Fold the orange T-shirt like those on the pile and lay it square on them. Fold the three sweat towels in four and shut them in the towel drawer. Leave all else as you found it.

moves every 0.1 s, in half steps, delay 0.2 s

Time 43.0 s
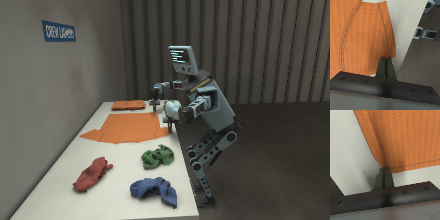C518 R469673782500600500400500494004e513613845 L506672655500600500600500507004e531615583

L500496500
R500500500
hold
hold
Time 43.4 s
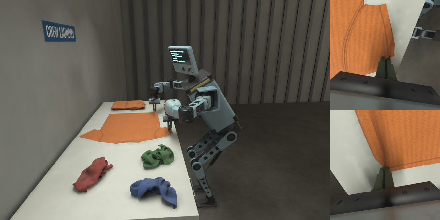C518 R469670782500600500400500494004e513613845 L506670655500600500600500506004e531614583

B499500500
B492500500
B480500500
B466500500
L508496501499500502500 B453499501
L506498500 B445499501
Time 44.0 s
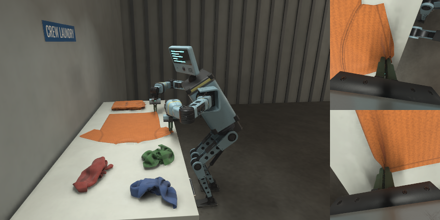C518 R474671782501600500400501494004e521613845 L511671655501600500600499506004e539614583

B441500501
B441500500
B446500500
B454499501
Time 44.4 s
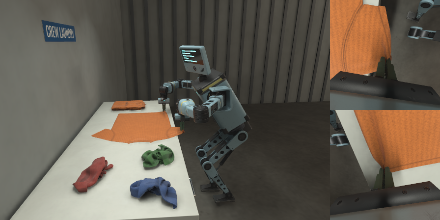C518 R499670784500600500400500494004e546613847 L536670657500600499600500507004e565614585

B464499501
B477500500
B491500500
hold
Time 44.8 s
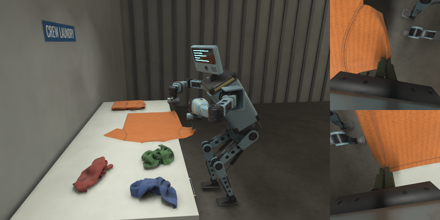C518 R519670785500600500400500494004e563613848 L556670658499600499600501507004e582614586

hold
hold
hold
hold
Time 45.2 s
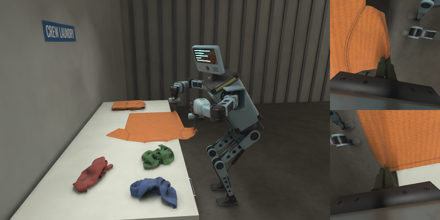C518 R519671785501600500400500494004e563613848 L556671658500600499600500507004e582614586

hold
hold
hold
hold
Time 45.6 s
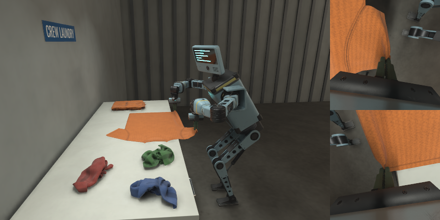C518 R519670785500600500400500494004e563613848 L556670658500600499600500507004e582614586

hold
hold
R498496499 L496488501
R496492501 L490474499
R494488500 L485464499
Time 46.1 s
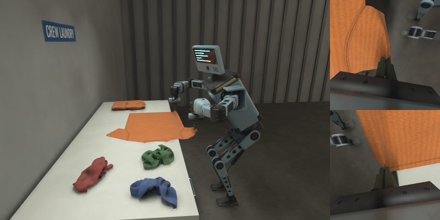C518 R519670785500600500400500494004e563612848 L556670658500600499600500507004e582614586

R492486499 L481456500
R489484501 L475452498
R487484500 L473454499
R487486500 L471456499
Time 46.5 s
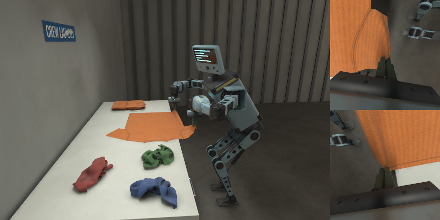C518 R518668785500600500400500494004e562611847 L553661658500600500600500507004e580610587

R487488500 L469458498501502498500
R487488500 L467460497
R488488498501500498500 L465460499501500498500
R488490498 L465462499e482480515
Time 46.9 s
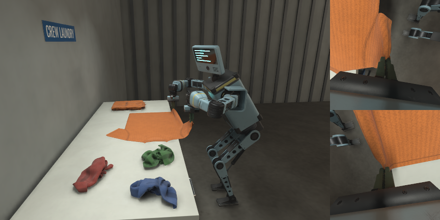C518 R515664785500600500400500494004e561611846 L546652658501600500600499506004e577606589

R487490500501500496500 L463464498499500497500e483476513
R485490499 L461466497499500496500
R484490499501500498500 L459468497
R485494499499500496500 L456474498501500498500
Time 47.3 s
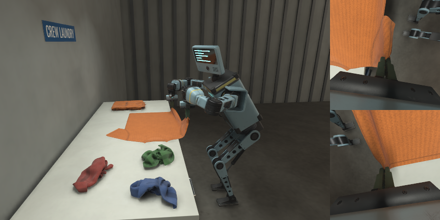C518 R512662785503600500400503494004e558610844 L538643657503600500600497506004e573602592

R485494499 L454476497501500496500
R484494499501500496500 L453480497499500496500
R484494499502500494500 L451482496499500496500
R484496499500500494500 L451484496500500494500e476480528
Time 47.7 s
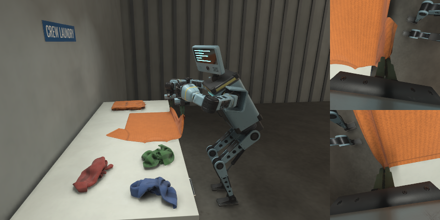C518 R509661784505600500400505494004e556609841 L528637657506600501600494506004e568600596

R481498500500500494500 L450486498500500494500e478472528
R481498500500500494500 L450488498499500496500e478478528
R484498499500500494500 L453492497499500496500e477480530
R485496499501500496500 L461494497499498496500e483478526
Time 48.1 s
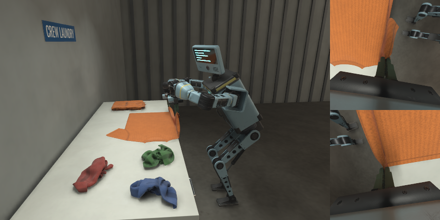C518 R505660784510599500401510494004e553609838 L517634656511599501599489506004e563596602

R490500499501500496500 L473498497e490482518
L487500500500500500500
L496500501
L500498500
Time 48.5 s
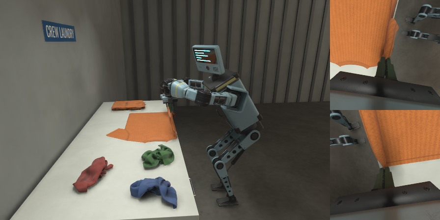C518 R502659784514599501401514494004e551609835 L510633655514599501599486507004e560592607

hold
hold
hold
B501500500
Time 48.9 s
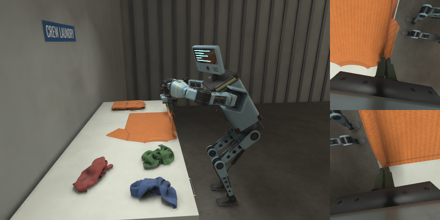C518 R502659784514599501401514494004e551609835 L510633655514599501599486506004e560592607

R504500501 L502500501 B502500500
R506502502 L506500500 B503500500
R508502501 L510500501 B504500500
R513500500 L513500500 B506500500
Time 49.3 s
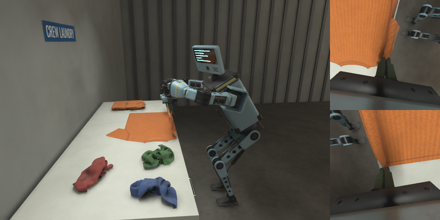C518 R502659784514599501401514494004e550609836 L509633655514599501599486506004e560592606

R515500501 L513500500 B507500500
R515500501 L515500501501500498500 B508500500
R518500502 L518500502 B509500500
R520500503 L521500501 B511500500
